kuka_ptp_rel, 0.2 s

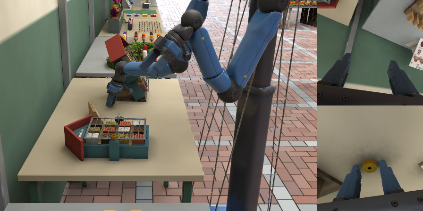R joints 55 8 77 1 -65 -3, 354 -605 24, 20 -27 -94, 80 60 0, 38. L joints -10 18 135 0 -109 0, 555 132 431, 69 -12 -71, 17 99 0, 72. Torso joints 831. Base. Camera 1203 1223 797, -50 -79 -36, -85 53 2

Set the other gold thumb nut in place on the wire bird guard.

R: PTP_REL {A1 0.24, A2 0.15, A3 -0.91, A4 0.50, A5 0.89, A6 -0.32}
R: GRIP(0.0)
L: PTP_REL {A1 -0.10, A2 0.04, A3 -0.08, A4 -0.09, A5 0.02, A6 0.02}
